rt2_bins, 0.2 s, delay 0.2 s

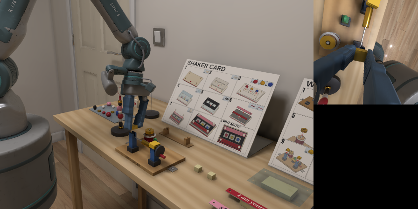R 412 -118 903, -17 -23 -96, -93 -28 24, 23. Base. Camera 177 -872 1245, 38 87 -32, 92 -40 2

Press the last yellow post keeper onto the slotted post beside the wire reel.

0 128 128 127 128 128 128 253 128 128 128
